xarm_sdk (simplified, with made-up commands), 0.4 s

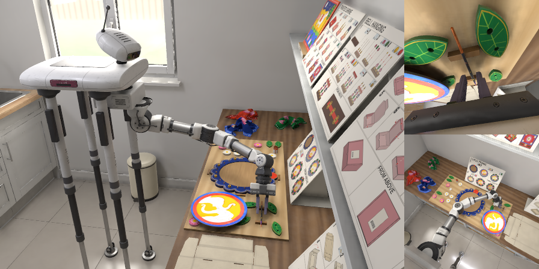R 881 -317 43, 0 -59 -80, 100 0 0, 22. Base. Camera 860 -1566 1005, -17 89 -43, 98 18 -2
arm.set_servo_cartesian([880.9, -317.5, 42.6, 179.9, 36.5, 90.1])
arm.set_gripper_position(173)
base.move(0.0, 0.0, 0.0)

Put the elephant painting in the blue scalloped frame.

arm.set_servo_cartesian([881.2, -302.7, 100.1, 180.0, 36.5, 90.1])
